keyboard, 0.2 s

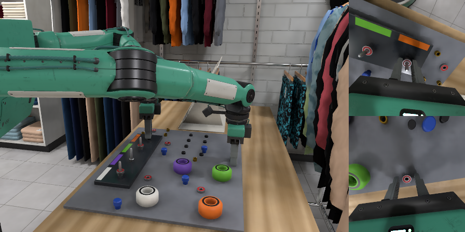R 188 399 816, 0 100 1, 20 -1 98, 36. L -91 379 973, 0 100 0, 3 0 100, 22. Base. Camera 421, 0 30 95, 100 -1 0

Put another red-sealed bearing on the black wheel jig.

R> x32 L> z14
